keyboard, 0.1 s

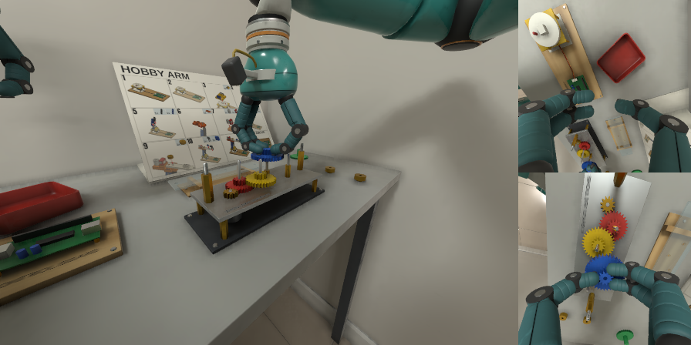R 14 71 289, 2 100 3, -84 0 54, 10, tips 0 -16 129, 12 11 130, -12 13 131. L -313 -14 220, 0 100 0, -32 0 95, 26, tips 0 22 129, 12 -21 131, -12 -21 131. Base. Camera 938, 0 34 94, 100 0 0

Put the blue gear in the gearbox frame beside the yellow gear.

R> f3 x10
